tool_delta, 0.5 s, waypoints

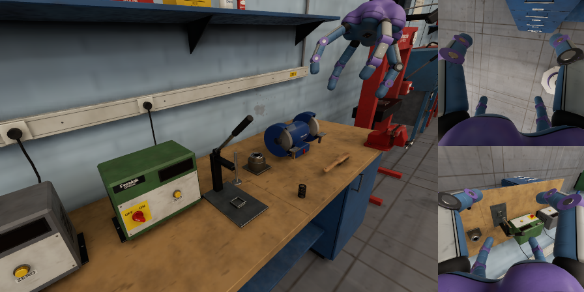R 318 82 534, -43 88 -23, -90 -39 20, 150, tips 0 -88 179, 81 0 179, 0 81 179, -81 0 179. L -79 210 -235, -41 91 6, 1 -6 100, 195, tips 0 110 179, 110 0 179, 0 -110 179, -110 0 179. Camera 589, -3 41 91, 100 8 0

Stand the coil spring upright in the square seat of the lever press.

R487562600480514450464t500517500i478500500m500478500r522500500 L500500500500500500500
